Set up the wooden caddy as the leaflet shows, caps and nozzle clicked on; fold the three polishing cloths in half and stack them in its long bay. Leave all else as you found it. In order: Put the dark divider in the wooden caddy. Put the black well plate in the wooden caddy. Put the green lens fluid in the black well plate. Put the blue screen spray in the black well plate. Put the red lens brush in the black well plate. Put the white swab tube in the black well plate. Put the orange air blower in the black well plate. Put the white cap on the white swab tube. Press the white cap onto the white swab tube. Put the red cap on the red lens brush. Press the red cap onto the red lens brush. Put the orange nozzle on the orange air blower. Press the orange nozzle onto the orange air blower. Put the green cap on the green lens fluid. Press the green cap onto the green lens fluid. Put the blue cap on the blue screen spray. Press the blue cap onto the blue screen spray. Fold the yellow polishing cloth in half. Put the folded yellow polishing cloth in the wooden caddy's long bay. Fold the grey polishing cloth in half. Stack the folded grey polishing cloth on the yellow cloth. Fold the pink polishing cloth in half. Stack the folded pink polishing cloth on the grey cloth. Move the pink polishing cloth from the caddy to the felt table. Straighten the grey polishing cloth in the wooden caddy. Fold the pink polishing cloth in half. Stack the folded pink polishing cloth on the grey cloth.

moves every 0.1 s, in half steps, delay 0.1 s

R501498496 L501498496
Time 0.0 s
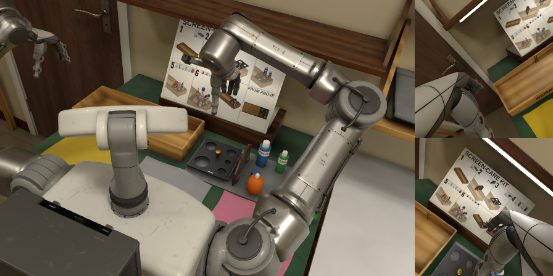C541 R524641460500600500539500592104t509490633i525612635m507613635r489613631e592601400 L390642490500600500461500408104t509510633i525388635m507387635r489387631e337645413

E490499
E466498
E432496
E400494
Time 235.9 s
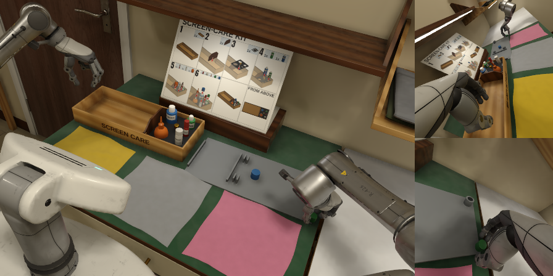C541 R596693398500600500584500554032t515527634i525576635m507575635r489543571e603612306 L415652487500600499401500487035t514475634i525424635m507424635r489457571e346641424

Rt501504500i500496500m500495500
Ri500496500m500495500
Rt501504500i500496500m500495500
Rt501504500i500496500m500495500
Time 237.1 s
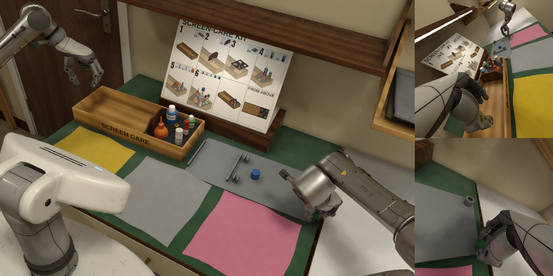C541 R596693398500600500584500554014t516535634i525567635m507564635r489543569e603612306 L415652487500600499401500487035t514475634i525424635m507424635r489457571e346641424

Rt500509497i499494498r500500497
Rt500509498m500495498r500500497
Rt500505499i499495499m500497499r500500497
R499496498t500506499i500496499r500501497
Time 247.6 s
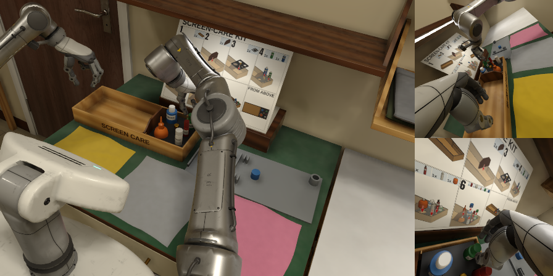C541 R504669483502600501593497537025t515530634i526571636m506572635r489543571e519613395 L415652487500600499401500487035t514475634i525424635m507424635r489457571e346641424

Rt501504500i500495500m500495500
Rt501504500i500495500m500495500
Rt501504500i500495500m500495500
Rt501504500i500494500m500495500
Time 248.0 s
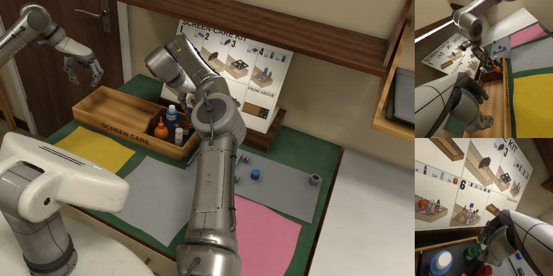C541 R504669483502600501593497537014t516535634i526565636m506566635r489543571e519613395 L415652487500600499401500487035t514475634i525424635m507424635r489457571e346641424

Rt501504500i500494500m500495500
Rt501504500i500494500m500495500
Rt501504500i500494500m500495500
Rt501504500i500495500m500495500
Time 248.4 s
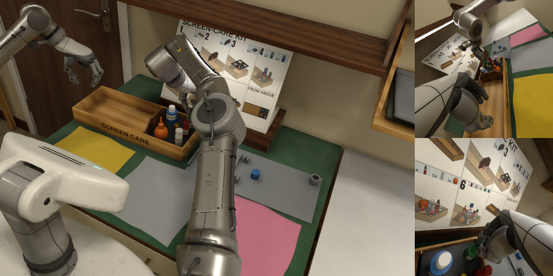C541 R504669483502600501593497537002t517540634i526558636m506559635r489543571e519613395 L415652487500600499401500487035t514475634i525424635m507424635r489457571e346641424

Rt501504500m500495500
Rt501504500
Rt500502499i499498499m500499499
Rt501511496i498494497m500495497r500501498
Rt502521491i497489495m499490494r500500497
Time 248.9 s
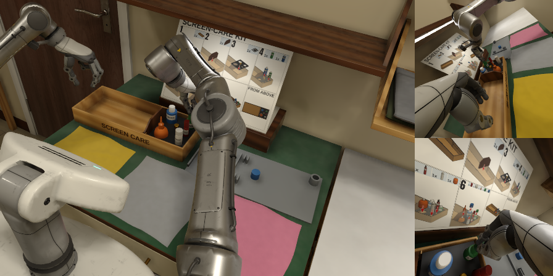C541 R504669483502600501593497537000t517544634i526555636m506555635r489543571e519613395 L415652487500600499401500487035t514475634i525424635m507424635r489457571e346641424

Rt502522491i497489495m499490495r500500497
R501500497t501512495i498493497m500496498r500500497
R501502497t500502499i499497499m501502501r500500497
R501504497t500499500i499498500r500500497
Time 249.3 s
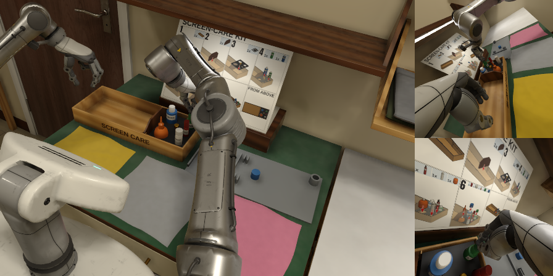C541 R504669483502600501593497537000t518547633i526555635m506551633r489544567e519613395 L415652487500600499401500487035t514475634i525424635m507424635r489457571e346641424

R501506497m500502501r500500497
R501508497i499498499r500501498
R501508497
R501512497t501504498i499494498m500499500r500501501
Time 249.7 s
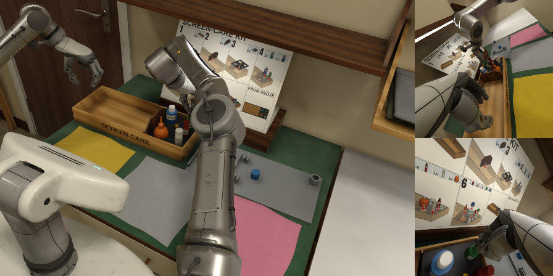C541 R503670483502600501593497537000t518545633i526555636m506553634r489544564e519614395 L415652487500600499401500487035t514475634i525424635m507424635r489457571e346641424

R501516497t501505498r500500502
R501518497t501506498i498492497m500498499
R501520497t500508498i497492497m500498499
R501524497t501509497
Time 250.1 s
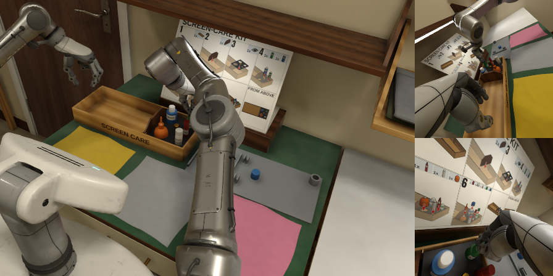C541 R503671483502600502593497537000t518546633i527555636m506552633r489544566e519614395 L415652487500600499401500487035t514475634i525424635m507424635r489457571e346641424

R504524498t501510497i496491497m500497499r500500499
R504524498t501510497i496489496
Rt501511496m499496498
Rt501512496i496488496m499495498r500501499
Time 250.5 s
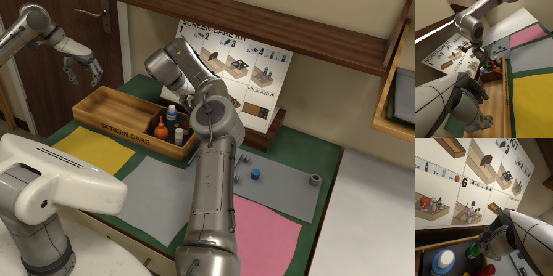C541 R503671483502600502593497537000t518548633i527556636m507552634r490544565e519615395 L415652487500600499401500487035t514475634i525424635m507424635r489457571e346641424

Rt501513495i496487495m499495497
Rt501514495m500495497
R504522498t501515494i496486495m500495497r500500499
R504518498t501516493m500495497
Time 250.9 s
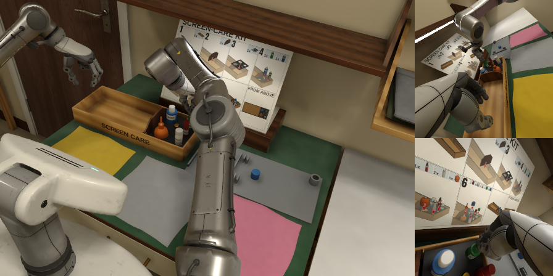C541 R503671483502600502593498537000t518548633i526556636m506551633r489545564e519615395 L415652487500600499401500487035t514475634i525424635m507424635r489457571e346641424

R504510498t501517493i496486495m499494497r500500499
R503500497t502519492i496485494r499501499
R500494496t502519492i495486494m499493496
R500490496t502519492i495490495r500500499
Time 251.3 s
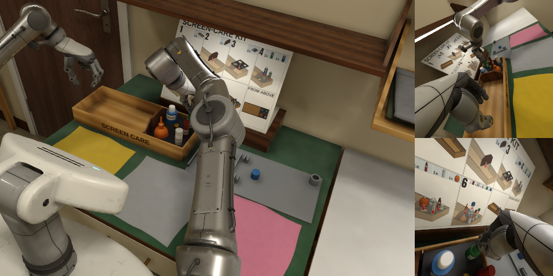C541 R504671483502600501593498537000t518548633i528553635m506550633r489546563e519614395 L415652487500600499401500487035t514475634i525424635m507424635r489457571e346641424

R500490496t501517493i495492496m500495497r500500499
R502492495t502520491i496488494m500495497
Rt502521490i495485493m500495497
Rt502520490r500500499
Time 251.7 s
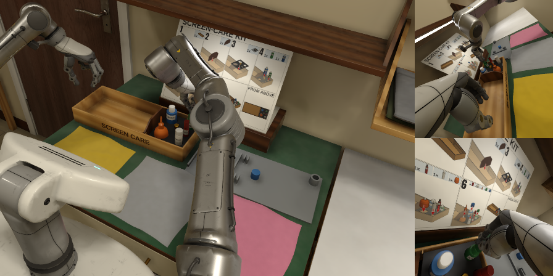C541 R503670483502600501593497537000t519552632i528556636m505546631r489546562e519614395 L415652487500600499401500487035t514475634i525424635m507424635r489457571e346641424

Rt502519490r500501499
Rt501514492i494487494m500500499r501500500
Rt500497498i497499498m501512503r500498504
Rt496478502i500513501m501526506r500499506
Rt495472503i500519501m502529506r500497508
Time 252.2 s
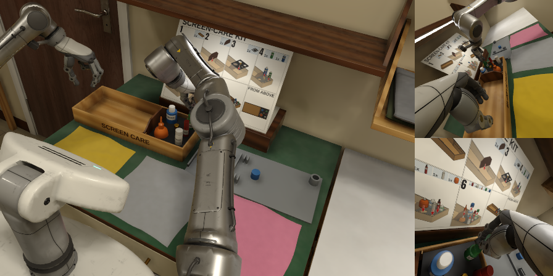C541 R503670483502600501593497537000t519551630i527559636m505549630r489545563e519614395 L415652487500600499401500487035t514475634i525424635m507424635r489457571e346641424

Ri500517500r500499506
Ri499509499r500499504
Ri499502499m500503500r500500502
Rt500499500i499500500
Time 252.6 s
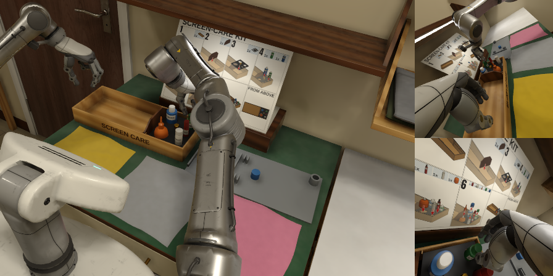C541 R503670483502600501593497537034t514525634i527576636m507575635r489543571e519614395 L415652487500600499401500487035t514475634i525424635m507424635r489457571e346641424

hold
Rt500501501i499499500
hold
Rt500501500
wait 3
R501504497
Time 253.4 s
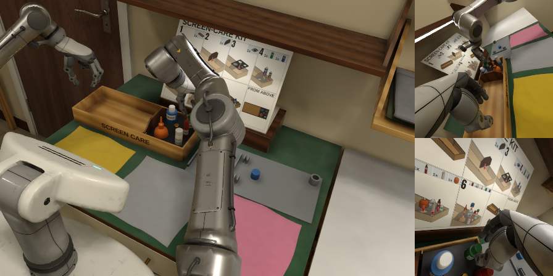C541 R503670483502600501593497537034t515526634i526576636m507576635r489543571e519614395 L415652487500600499401500487035t514475634i525424635m507424635r489457571e346641424

R501510497
R500518496
R500520496
R503516497
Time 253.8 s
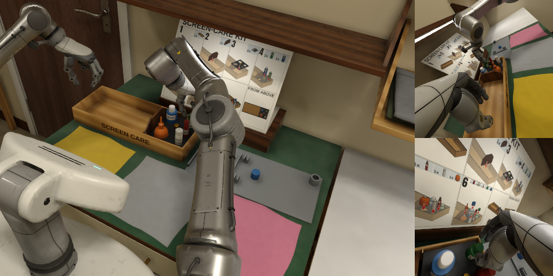C541 R503673483502600501593497537034t515526634i526576636m507576635r489543571e519615395 L415652487500600499401500487035t514475634i525424635m507424635r489457571e346641424

R501510497
hold
R500500496
hold
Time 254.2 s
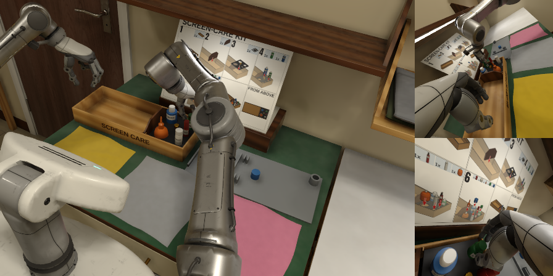C541 R503675483502600501593497537034t515526634i526576636m507576635r489543571e519616395 L415652487500600499401500487035t514475634i525424635m507424635r489457571e346641424

hold
Rt500501500i500497500m500498500
Rt501504500i500494500m500495500
Ri500494500m500495500
Rt501504500i500494500m500495500
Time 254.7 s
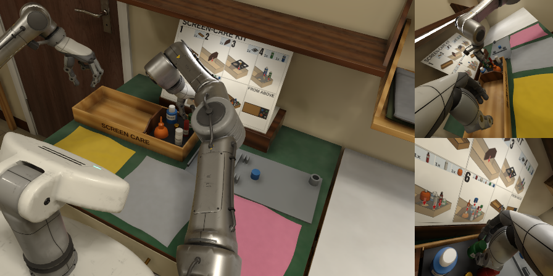C541 R503675483502600501593497537026t515529634i526570636m507572635r489543571e519616395 L415652487500600499401500487035t514475634i525424635m507424635r489457571e346641424

Rt501503500i500494500m500495500
Rt500503501i500494500m500495500
Rt500503501i500493500m500495500
Rt501504500i500493499m500495500
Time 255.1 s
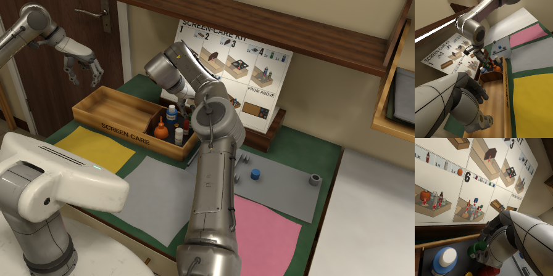C541 R503675483502600501593497537018t515532635i526565636m507566635r489543571e519616395 L415652487500600499401500487035t514475634i525424635m507424635r489457571e346641424

Rt500501499i500498499m500495500
Rt501505499i499497499m500499499
Rt501510498i499496499m500498499r500500499
Rt501513497i499494498m500498498r500500497
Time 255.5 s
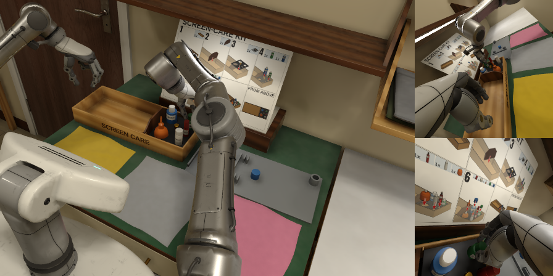C541 R503675483502600501593497537015t516532635i526562636m507564635r489543571e519616395 L415652487500600499401500487035t514475634i525424635m507424635r489457571e346641424

Rt501511497m499496498
Rt501510498i498493498r500500497
Rt501509498r500500497
Rt501509498r500500497
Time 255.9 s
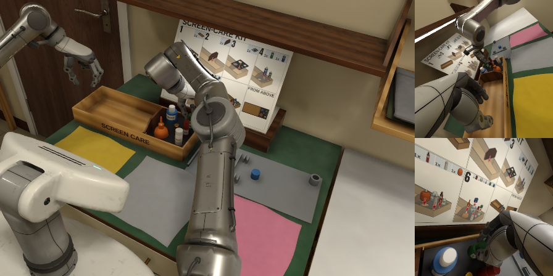C541 R503675483502600501593497537013t516533635i526562636m506564635r489543567e519616395 L415652487500600499401500487035t514475634i525424635m507424635r489457571e346641424

hold
Rt501510498r500501497
R503496497t501510497r500501497
R503494497t501511497r500501497
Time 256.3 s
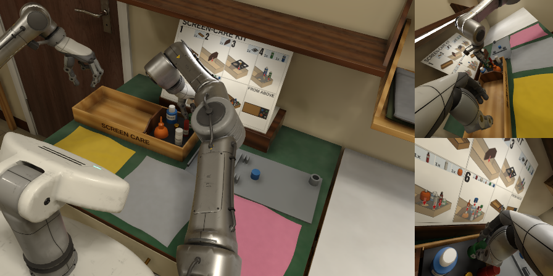C541 R503675483502600501593497537013t516533635i526562636m506564635r489544563e519616395 L415652487500600499401500487035t514475634i525424635m507424635r489457571e346641424

R501492497t500511497i499492497r500501498
R500492496t500511497r500501498
R500494496t500511497i498492497r500501499
Rt500511497r500502499
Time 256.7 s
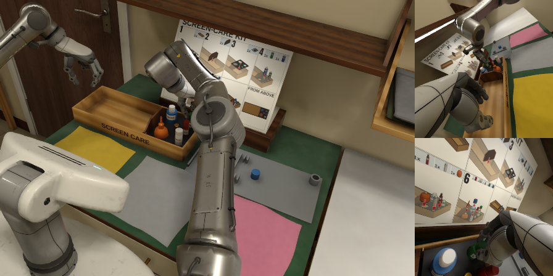C541 R503674483502600501593497537013t516534635i527562636m506563635r489545561e519615395 L415652487500600499401500487035t514475634i525424635m507424635r489457571e345641424

Rt500511497
Rt500512497
Rt500512496
R500500496t500512496i498491497
R500502496t500512496m500496498
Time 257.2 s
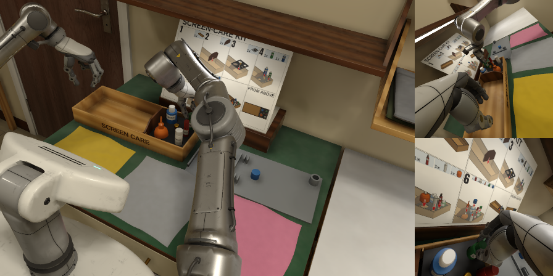C541 R503674483502600501593497537013t516534634i526562636m506564635r489547560e519616395 L415652487500600499401500487035t514475634i525424635m507424635r489457571e345641424

R500504496t500512497
R500504496t500512497
Rt500512497
R501498497t500513497
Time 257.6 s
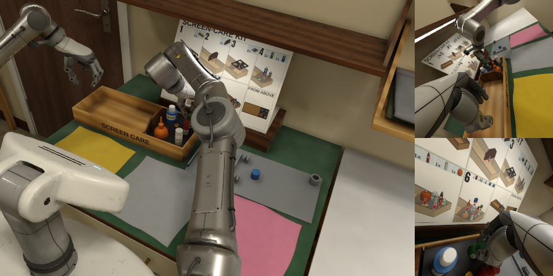C541 R503675483502600501593497537013t516534634i526562636m506563635r489547560e519616395 L415652487500600499401500487035t514475634i525424635m507424635r489457571e346641424

Rt499513497
Rt499513497
Rt499509497i499493498m500497499
Rt500503499i500498499m500499500
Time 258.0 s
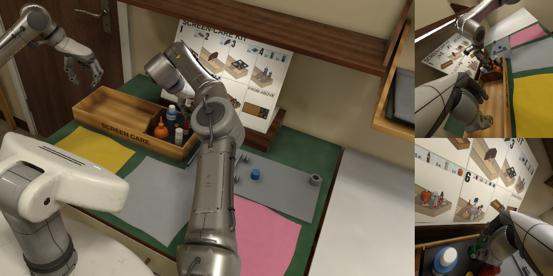C541 R503675483502600501593497537013t516534635i526562636m506563635r489547560e519616395 L415652487500600499401500487035t514475634i525424635m507424635r489457571e345641424

Rt500499500i500501500m500501500
hold
Rt500499500i499501500m500501500
Rm500501500
Rt500497500i500503500m500503500
Rt499495499i500509499m500508500r500499503
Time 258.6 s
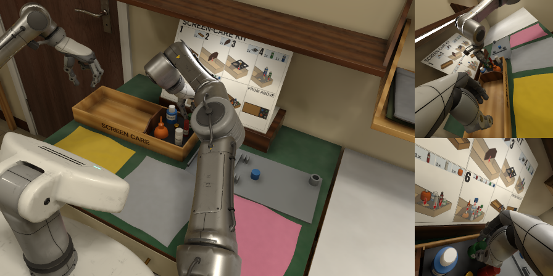C541 R503675483502600501593497537017t515531635i526564636m506565635r489547560e519616395 L415652487500600499401500487035t514475634i525424635m507424635r489457571e346641424

Rt499492499i500513499m500511500r500497506
Rt499495499i500509499r500497507
Rt500498500m501503500r500498507
hold
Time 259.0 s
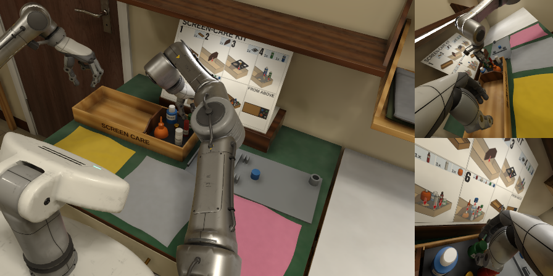C541 R503675483502600501593497537035t514525634i526576635m506575635r489544566e519616395 L415652487500600499401500487035t514475634i525424635m507424635r489457571e346641424

Rr500500503
Rt500501500i500499500
Rr500500501
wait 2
R500484496
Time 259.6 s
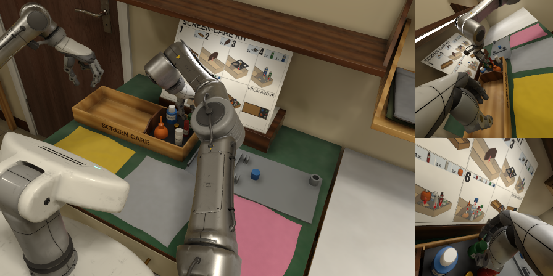C541 R503675483502600501593497537034t514526634i526575635m507575635r489544571e519616395 L415652487500600499401500487035t514475634i525424635m507424635r489457571e346641424

R500468496
R502454495
R504446494
R512450488500498500500
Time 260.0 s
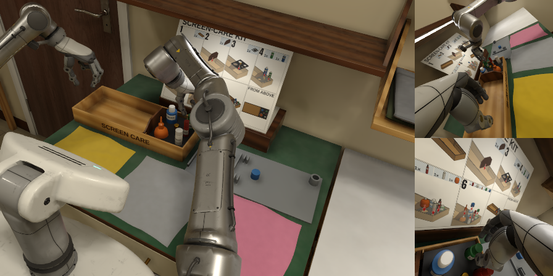C541 R503667483502600501593497537034t514526634i526575635m507575635r489544571e518612394 L415652487500600499401500487035t514475634i525424635m507424635r489457571e345641424

R520458482500494500500
R531476472500490500500
R542492463501486502500t500498500i500503500m500503500
R550504455501484502500t499494500i500506500m500507500
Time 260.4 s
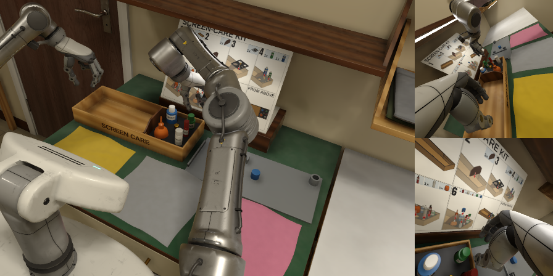C541 R509662478502600502590497543034t514525634i526576635m507576635r489544571e530605390 L415652487500600499401500487035t514475634i525424635m507424635r489457571e346641424

R554508454498484501500
R554510454498484501500
R552510454498484501500
R552510454498484501500
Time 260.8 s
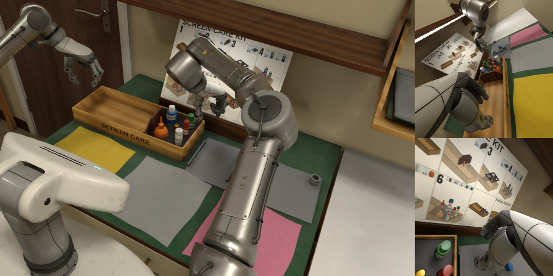C541 R520664469502600502584497554046t514520634i526581635m507582635r489544571e548602383 L415652487500600499401500487035t514475634i525424635m507424635r489457571e345641424

R554510454498482501500
R554510454498482501500
R554510454498484501500
R552510454498484501500
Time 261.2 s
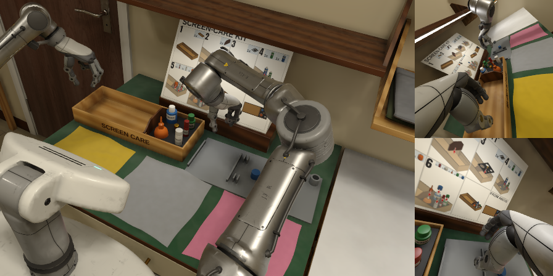C541 R531666460501600501577498564046t514520634i526581635m507582635r489544571e563601373 L415652487500600499401500487035t514475634i525424635m507424635r489457571e345641424

R552510454499484503500
R554510454499484503500
R554512454498484501500
R552510454500484500500
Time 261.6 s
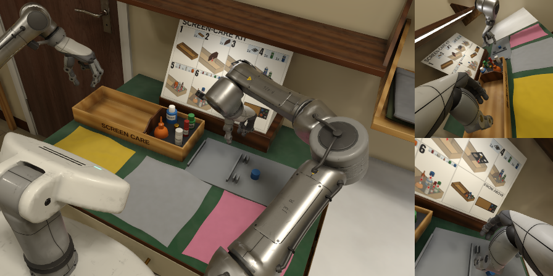C541 R541669451500600501569499572046t514520634i526581635m507582635r489544571e573601365 L415652487500600499401500487035t514475634i525424635m507424635r489457571e345641424

R552510454500484500500
R554512454498484501500
R552514454498484501500
R543520460498486501500
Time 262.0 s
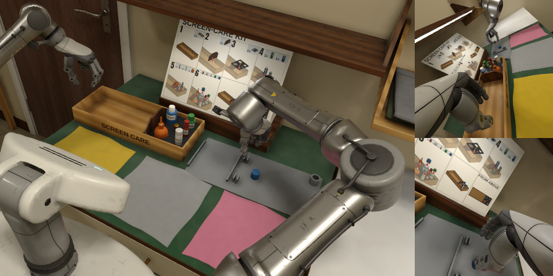C541 R553672441500600501559499581046t514520634i526581635m507582635r489544571e587604349 L415652487500600499401500487035t514475634i525424635m507424635r489457571e345641424

R536528468498488501500
R524542480500492500500e519518483
R512554488e509520500
R504554494e503522512
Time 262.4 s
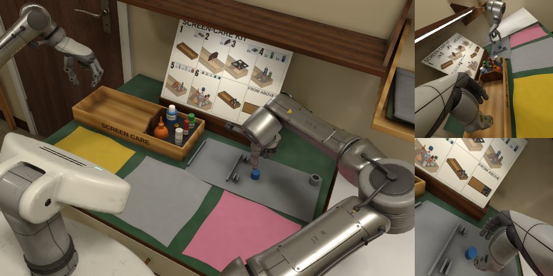C541 R558680437500600501554499584046t514520634i526581635m507582635r489544571e592607344 L415652487500600499401500487035t514475634i525424635m507424635r489457571e345641424

R501550497
R501538497
R501526497
R501514497
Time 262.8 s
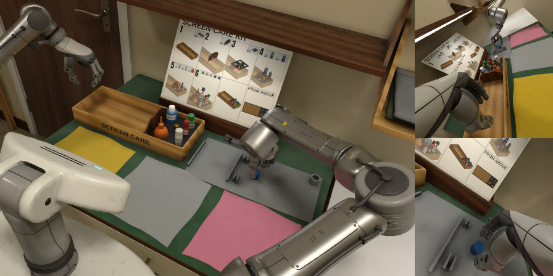C541 R558689436500600501554499584046t514520634i526581635m507582635r489544571e592611346 L415652487500600499401500487035t514475634i525424635m507424635r489457571e345641424

hold
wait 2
R499500498
R499504498
R501508497
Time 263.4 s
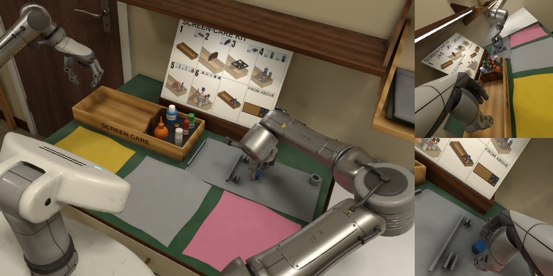C541 R558690437500600501554499584046t514520634i526581635m507582635r489544571e592612347 L415652487500600499401500487035t514475634i525424635m507424635r489457571e345641424

R501510497
R499508498
R499504498
hold
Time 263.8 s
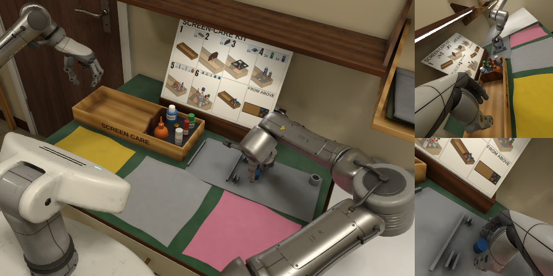C541 R558692437500600501554499584046t514520634i526581635m507582635r489544571e592612347 L415652487500600499401500487035t514475634i525424635m507424635r489457571e345641424

hold
Rt500502500i500499500m500499500
Rt501506500i500496500m500496500
hold
Ri500496500m500496500
Rt501503500i500496500m500496500
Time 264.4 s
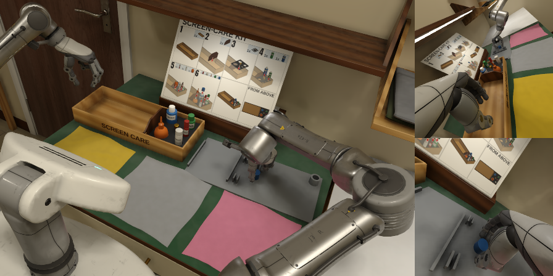C541 R558692437500600501554499584038t514524634i526578635m507579635r489544571e592612347 L415652487500600499401500487035t514475634i525424635m507424635r489457571e345641424

Rt500503500m500496500
Rt500503500i500496500m500496500
Rt500503500i500496500m500496500
Rt501503500i500496500m500496500
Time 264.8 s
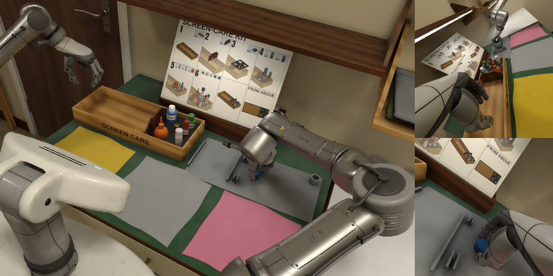C541 R558692437500600501554499584029t515528634i526573635m507574635r489544571e592612347 L415652487500600499401500487035t514475634i525424635m507424635r489457571e345641424

Rt501503500i500496500m500496500
Rt501504500i500496500m500496500
Rt500501500i500496500m500496500
Ri499500500m499500500
